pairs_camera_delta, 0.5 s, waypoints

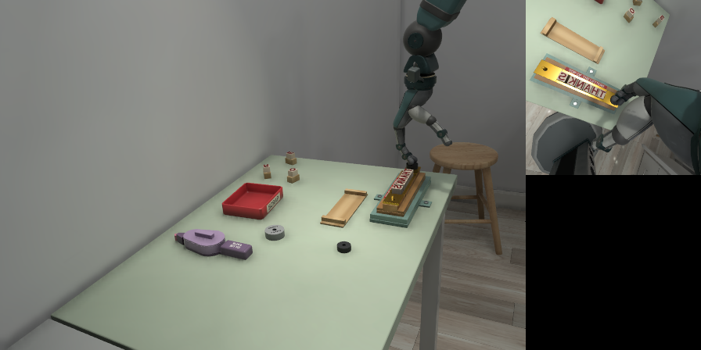R 358 -54 1015, 48 87 -9, -50 36 78, 83, tips 15 -3 124, 21 95 125, 4 96 125. Base. Camera 473, -10 -92 -39

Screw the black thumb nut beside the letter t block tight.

position x=-37 y=+11 z=-3 rotation rx=+5.1 ry=+58.7 rz=+24.3 grip=+7 thumb thumb_x=+0 thumb_y=+0 thumb_z=+0 index index_x=+2 index_y=+11 index_z=-2 middle middle_x=+0 middle_y=+3 middle_z=+0 | base forward=+0 left=+0 turn_left=+0.0
